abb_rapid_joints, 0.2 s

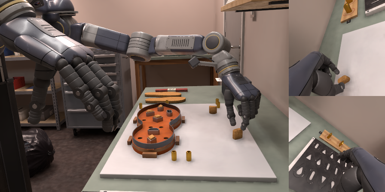R joints 85 69 -48 103 71 -97 2, 418 -442 215, 0 0 -100, 100 0 0, 96, tips 15 -12 123, 21 106 124, 4 106 125, -13 107 122, -28 104 102. L joints 0 77 -66 29 82 -58 -33, 688 -23 56, -1 0 -100, -59 81 0, 12, tips 15 -28 125, 15 -66 125, 6 -44 74, -10 -40 66, -21 -39 60. Torso joints 573. Base. Camera 593 -780 331, -20 95 -24, 98 20 -6
T_ROB_R: MoveAbsJ [85.0,68.9,-47.9,102.7,71.3,-96.6,1.9], vmax, fine, tool0;
T_ROB_R: g_MoveTo 96.0;
T_ROB_R: Set_thumb [14.9,-12.0,123.1];
T_ROB_R: Set_index [21.1,105.6,124.2];
T_ROB_R: Set_middle [3.9,106.3,125.3];
T_ROB_R: Set_ring [-12.5,106.7,121.6];
T_ROB_R: Set_little [-28.1,104.3,102.2];
T_ROB_L: MoveAbsJ [-0.2,76.9,-65.6,28.8,82.1,-57.7,-33.5], vmax, fine, tool0;
T_ROB_L: g_MoveTo 11.9;
T_ROB_L: Set_thumb [15.0,-27.8,124.5];
T_ROB_L: Set_index [15.2,-65.8,125.5];
T_ROB_L: Set_middle [6.2,-43.6,74.1];
T_ROB_L: Set_ring [-9.7,-40.0,66.0];
T_ROB_L: Set_little [-21.2,-38.9,59.6];
Set_torso [572.9];
Set_base [0.0,0.0,0.0];

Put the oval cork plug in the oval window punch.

T_ROB_R: MoveAbsJ [85.0,68.9,-48.0,102.7,71.3,-96.5,1.9], vmax, fine, tool0;
T_ROB_L: MoveAbsJ [-0.1,76.7,-65.6,28.9,82.0,-57.5,-33.5], vmax, fine, tool0;
T_ROB_L: g_MoveTo 11.7;
T_ROB_L: Set_thumb [15.6,-27.4,124.4];
T_ROB_L: Set_index [15.6,-66.0,125.4];
T_ROB_L: Set_middle [6.1,-43.8,74.2];
T_ROB_L: Set_ring [-9.7,-39.9,65.8];
T_ROB_L: Set_little [-21.0,-38.9,59.5];
